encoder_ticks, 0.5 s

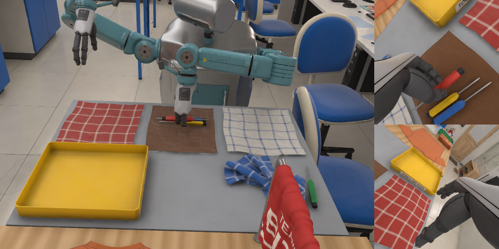R joints 39 108 35 115 -70 93 -145, 442 -371 231, 0 0 -100, 100 0 0, 96, tips 15 -12 123, 21 106 124, 4 106 125. L joints 133 4 -86 95 97 -95 98, 483 -56 50, -41 -5 -91, -90 -11 42, 13, tips 15 -32 124, 21 -59 125, 4 -60 125. Torso joints 54. Base. Camera 1446 62 685, -82 -8 -56, -13 99 5
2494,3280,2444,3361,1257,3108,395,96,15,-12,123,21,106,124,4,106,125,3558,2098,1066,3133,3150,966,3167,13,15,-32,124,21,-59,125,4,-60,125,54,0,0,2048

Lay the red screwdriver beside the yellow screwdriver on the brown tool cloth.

2494,3280,2445,3361,1257,3108,395,96,15,-12,123,21,106,124,4,106,125,3532,2088,1050,3170,3131,986,3211,1,16,-44,121,21,-52,123,5,-56,124,54,0,0,2048
